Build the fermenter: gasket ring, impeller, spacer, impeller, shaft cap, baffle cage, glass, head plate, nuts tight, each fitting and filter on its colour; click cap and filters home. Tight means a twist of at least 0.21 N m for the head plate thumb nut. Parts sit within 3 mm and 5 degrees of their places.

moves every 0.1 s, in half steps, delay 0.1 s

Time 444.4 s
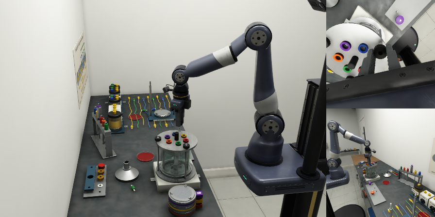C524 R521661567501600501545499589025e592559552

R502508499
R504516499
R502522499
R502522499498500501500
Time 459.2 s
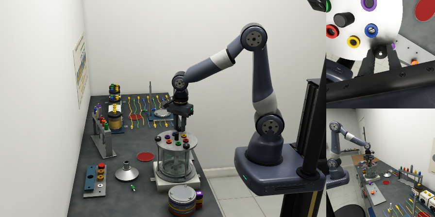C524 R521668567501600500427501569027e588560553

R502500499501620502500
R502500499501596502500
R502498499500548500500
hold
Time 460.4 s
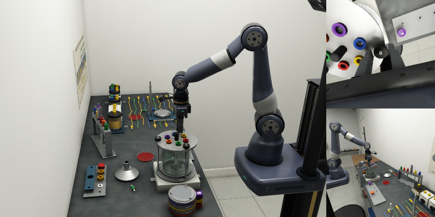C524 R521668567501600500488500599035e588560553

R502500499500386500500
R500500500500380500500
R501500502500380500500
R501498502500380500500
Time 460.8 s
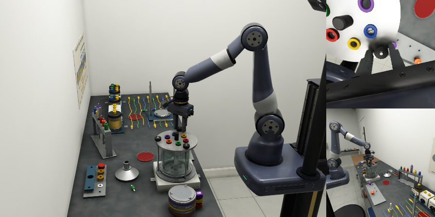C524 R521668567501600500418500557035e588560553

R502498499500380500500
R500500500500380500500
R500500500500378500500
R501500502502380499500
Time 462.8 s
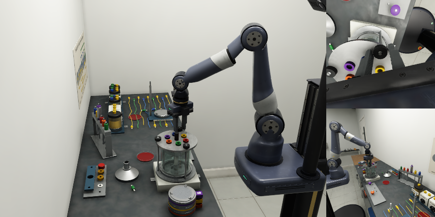C524 R521668567501600500579500562030e588560553

R503500501500496500493
hold
R501500502500500500493
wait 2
R501500502500550500500
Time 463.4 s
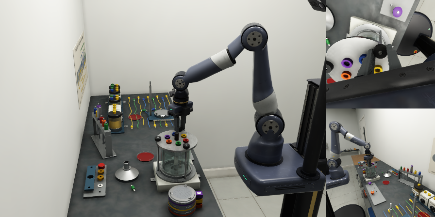C524 R521668567501600500576500565027e589560553

R501500502500600500500
R503500501500620500500
R503500501500622500500
R503500501500620500500
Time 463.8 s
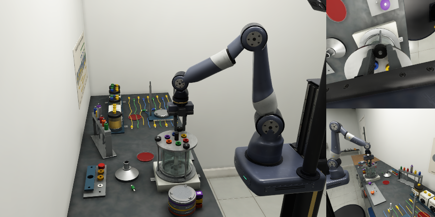C524 R521668567501600500600499502027e588560553

R503500501500622500500
R503500503501622502500
R505500502501620502500
R504500501500622500500
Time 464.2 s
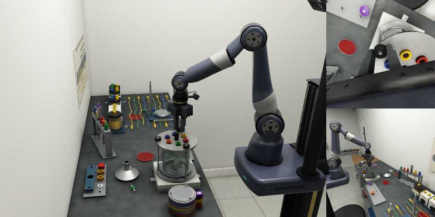C524 R521668567501600500565500424027e588560553

R504500501500624500500
R504500501500622500500
R506500500500622500500
R506500500500622500500
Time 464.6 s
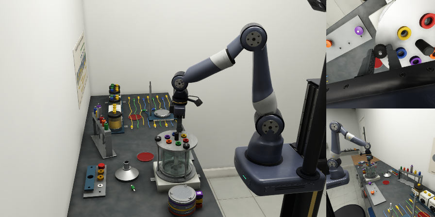C524 R521668567501600500481500402027e588560553

R506500498500622500500
R506500498498622501500
R506500498498620501500
R506500498498622501500
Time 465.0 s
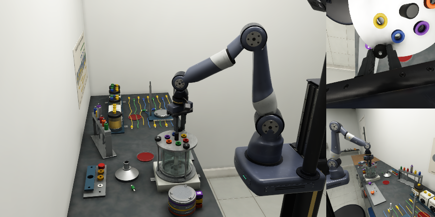C524 R521668568500600500411501454027e588560553

R503500497498622501500
R503500497498622501500
R503500497498622501500
R503500497498620501500
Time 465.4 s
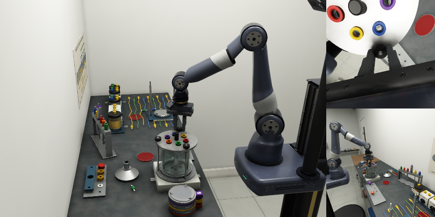C524 R521668568501600500414501551027e588560553

R501498497500620500500
R501498497500622500500
R501498497501614502500
R502498499501572502500
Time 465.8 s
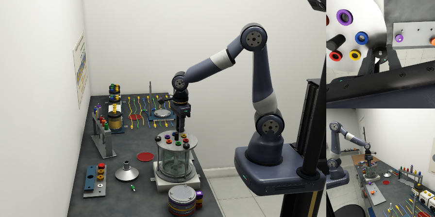C524 R521669567501600500474500597027e588560553

hold
R502498499500506500500
hold
hold
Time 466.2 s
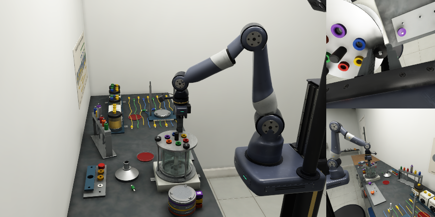C524 R521669567501600500495500600027e588560553

R502498499500500500510
R502498499500500500508
hold
R500500500
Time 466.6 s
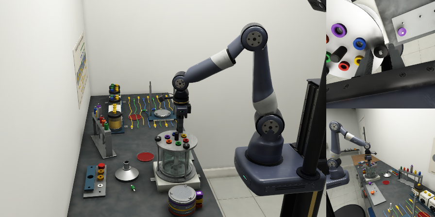C524 R521668567501600500495500600035e588560553

R500500500500492500500
R500500500500450500500
R501500502500408500500
R501500502500386500500
R501500502500382500500
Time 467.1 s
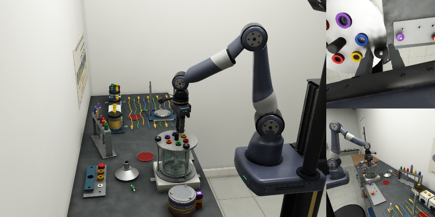C524 R521668567501600500461500592035e588560553

R502498499500382500500
R502498499500382500500
R500500500500382500500
R501500502499382498500
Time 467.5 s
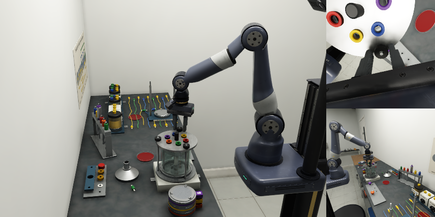C524 R521668567500600500404500528035e589560553

R501500502499380498500
R500500500500380500500
R500500500500380500500
R502498499500382500500
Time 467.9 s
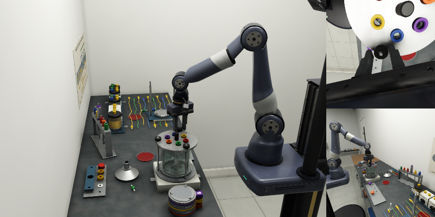C524 R521669567501600500417500444035e588560553

R503498501500382500500
R503498501500382500500
R500500500500382500500
R500500500500382500500
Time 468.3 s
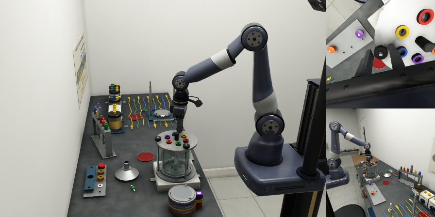C524 R521668567501600500491500400035e589560553

R500500500502382499500
R501500502502382499500
R501500502500382500500
R503498501500382500500
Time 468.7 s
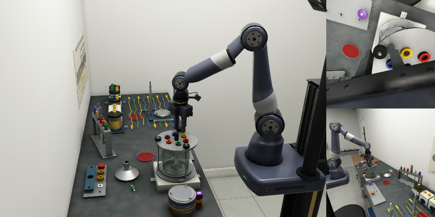C524 R521669567501600500578500438035e588560553

R502498499500380500500
R500500500500382500500
R500500500500382500500
R501500502500382500500
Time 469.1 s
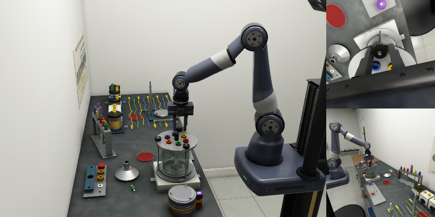C524 R521668567501600500599499510035e588560553

R503500501500382500500
R502500499500388500492
R500498500500430500500
R500498500500476500492
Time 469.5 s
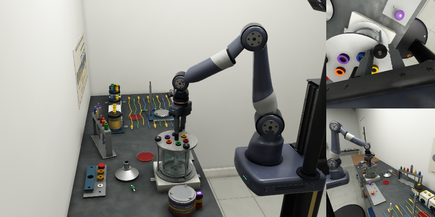C524 R521669567501600500557500582031e588560553

R501498502500496500492
hold
R501498502500500500492
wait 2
R500498500500548500500
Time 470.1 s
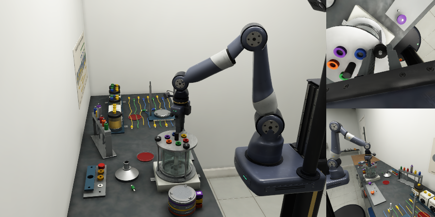C524 R521669567501600500547500588027e588560553

R500498500500594500500
R501498502500612500500
R501498502500614500500
R501498502500616500500
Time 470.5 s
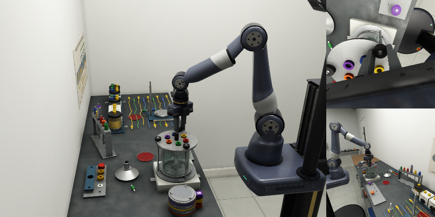C524 R521669567501600500586499551027e588560553

R503498503500616500500
R503498503500614500500
R503498503500614500500
R503498503500614500500
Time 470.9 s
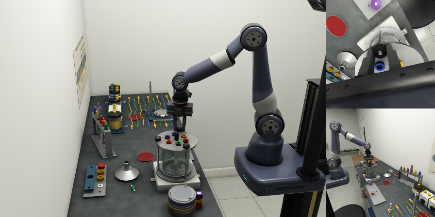C524 R521669567501600500595499468027e588560553

R505498502500614500500
R505498502500614500500
R505498502500614500500
R506498500500616500500
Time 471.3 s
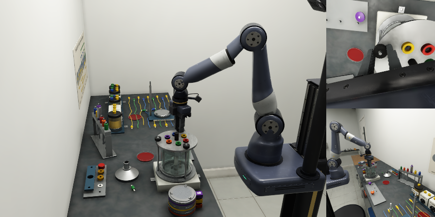C524 R521669567501600500539499408027e588560553

R506498500500616500500
R506498500500616500500
R506498500500614500500
R506498498500614500500
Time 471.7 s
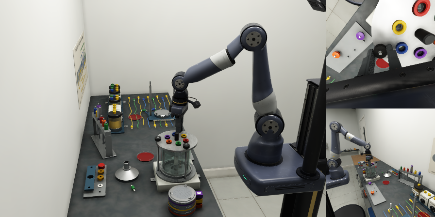C524 R521669567500600500456500410027e588560553

R506498498500616500500
R506498498498616501500
R502498499498616501500
R503498501500616500500
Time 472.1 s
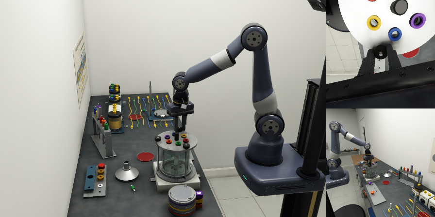C524 R521669567500600500404500473026e588560553

R503498501500616500500
R503498501498614501492
R504498501498608501500
R504498501500572500500
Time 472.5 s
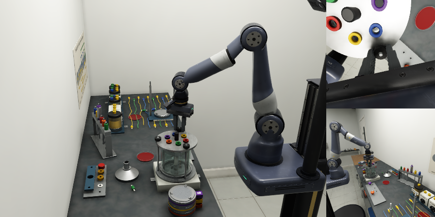C524 R521669567500600500415500553025e588560553

hold
hold
hold
hold
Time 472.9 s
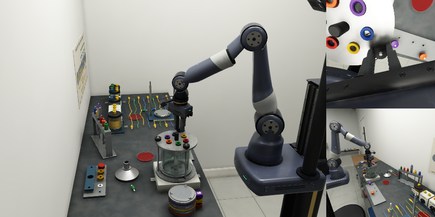C524 R521669567500600500435500576026e588560553

hold
R504498501500504500510
R504500501500504500509
hold
R500500500
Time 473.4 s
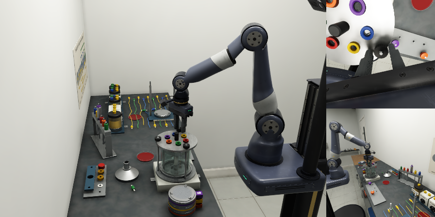C524 R521669567500600500437500577035e589560553

hold
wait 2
R503482501
R503464501500498500505
R500454500500488500500
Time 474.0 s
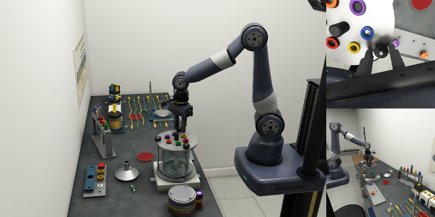C524 R521667567501600500437500577035e589560553

R500454500500476500500
R499464498500452500500
R497474497500428500500
R492480494502416499500
